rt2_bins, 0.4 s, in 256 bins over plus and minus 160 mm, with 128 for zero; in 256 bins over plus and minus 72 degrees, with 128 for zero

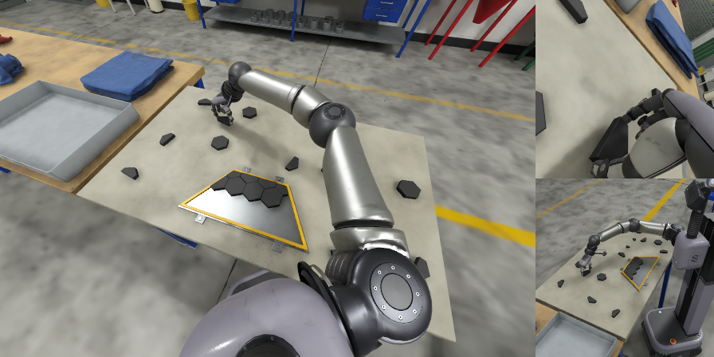R 675 -64 30, 0 0 -100, 79 61 0, 34, tips 13 7 105, 12 70 106, 5 37 55, -8 34 49. Base. Head -21 58. Camera 117 -26 473, 50 -19 -85, -36 -93 0

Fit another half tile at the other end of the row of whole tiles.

0 51 112 141 126 131 186 195 128 128 128 128 128 128 128 129 127 128 129 127 128 128 128 128 128
